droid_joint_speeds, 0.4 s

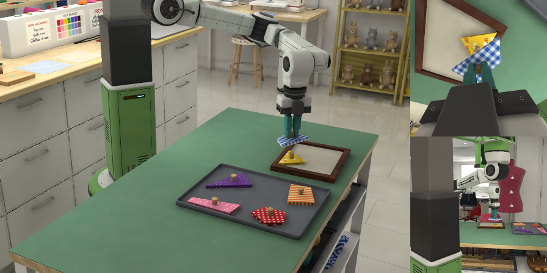R joints -92 76 98 98 -75 -85 7, 672 289 97, 0 0 -100, -26 -97 0, 15. Torso joints 495. Base. Camera 1916 -603 711, -83 40 -38, 43 90 1

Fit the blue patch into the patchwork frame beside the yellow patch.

[-0.25, -0.03, 0.03, -0.24, 0.01, 0.08, -0.02, 1.00, 0.003, 0.000, 0.000, 0.000]
